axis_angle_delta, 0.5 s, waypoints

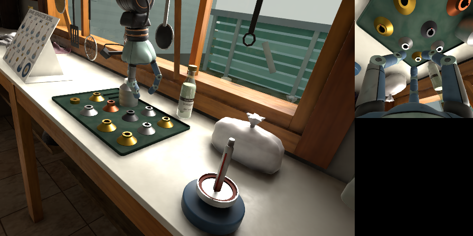R 451 195 131, 17 6 -98, 58 80 14, 39, tips 0 -27 147, 24 14 147, -23 14 147. Base. Camera 326 -441 351, 34 84 -41, 94 -30 16

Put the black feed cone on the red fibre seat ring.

position: -1.9 6.2 -6.1; rotation: -0.30 0.93 -0.23 10.5; gripper: 3.8; index: 0.0 0.1 0.0; middle: 0.0 0.0 0.0
base: 0.0 0.0 0.0
